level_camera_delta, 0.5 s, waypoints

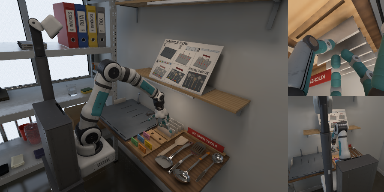R 183 675 1007, 25 96 10, 73 -26 64, 18, tips 0 -17 146, 112 -36 130, 10 14 146, -10 14 146, -113 -37 129. Base. Camera 748, 2 41 91, 100 -6 0

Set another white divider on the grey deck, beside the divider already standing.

R500535501500500500501t500500499i502499498m500500500r500500500l500500500 B500500500
